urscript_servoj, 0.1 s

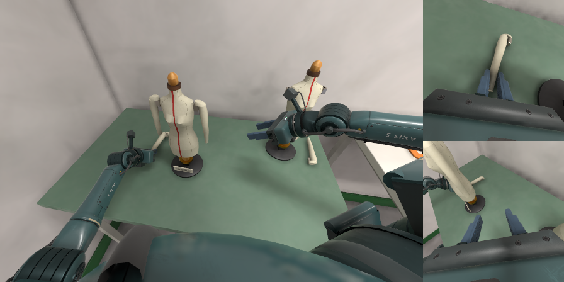R joints 89 96 -107 128 -105 23 5, 433 -311 941, 69 41 -60, 51 -86 0, 52. L joints 37 3 -30 54 -150 37 -14, 667 45 738, 67 -39 -63, -51 -86 0, 16. Torso joints 370. Base. Head -21 45. Camera 105 -29 1300, 66 -25 -71, -36 -93 0
servoj([1.5602, 1.6772, -1.8642, 2.2323, -1.8365, 0.4005, 0.0942]) # right
rq_move(135) # right
servoj([0.6434, 0.0437, -0.5183, 0.9417, -2.6125, 0.6377, -0.2477]) # left
rq_move(217) # left
set_torso([0.370])
set_base([0.000, 0.000, 0.0000])
set_head([-0.3659, 0.7840])

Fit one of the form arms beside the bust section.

servoj([1.5690, 1.5731, -1.8135, 2.1726, -1.5549, 0.5321, -0.1555]) # right
rq_move(147) # right
servoj([0.6178, 0.0825, -0.5082, 1.0775, -2.6081, 0.7210, -0.2138]) # left
rq_move(238) # left
set_base([0.000, 0.000, 0.0002])
